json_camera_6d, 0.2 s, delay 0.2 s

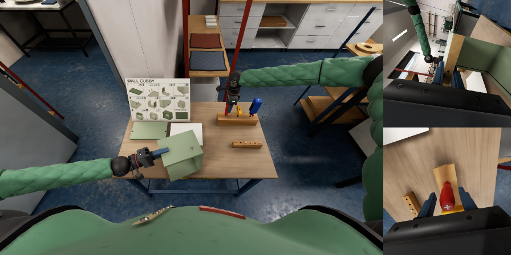R 236 -131 947, -1 59 81, 1 -81 59, 54. L -116 111 686, 94 -28 20, 0 58 82, 16. Base. Head 0 54. Camera 857, 0 -58 -82
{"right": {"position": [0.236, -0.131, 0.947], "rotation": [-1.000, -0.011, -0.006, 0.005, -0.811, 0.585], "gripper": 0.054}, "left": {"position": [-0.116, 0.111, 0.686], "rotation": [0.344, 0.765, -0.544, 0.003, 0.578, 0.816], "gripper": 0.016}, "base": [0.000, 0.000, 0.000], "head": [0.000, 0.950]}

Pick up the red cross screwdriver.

{"right": {"position": [0.236, -0.131, 0.946], "rotation": [-1.000, -0.010, -0.005, 0.005, -0.810, 0.587], "gripper": 0.000}, "left": {"position": [-0.116, 0.111, 0.686], "rotation": [0.341, 0.767, -0.544, -0.007, 0.581, 0.814], "gripper": 0.000}, "base": [0.000, 0.000, 0.000], "head": [0.000, 0.950]}
